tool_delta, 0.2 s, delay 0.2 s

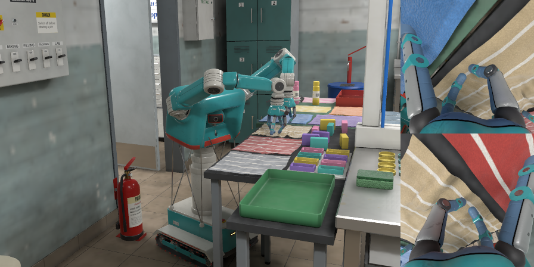R 341 482 1973, 0 100 1, -92 -1 40, 10, tips 0 -12 124, 96 0 108, 0 12 123, -96 0 109. L 427 482 2168, 0 100 1, 91 0 -41, 10, tips 0 12 124, 93 0 111, 0 -12 123, -96 0 108. Base. Camera 509, -1 24 97, 100 3 0

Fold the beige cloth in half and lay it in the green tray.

R500501501500500500507t500497500i500500500m500503500r500500500 L500500500500500500507t500503500i503500497m500497500r500500500 B500500500
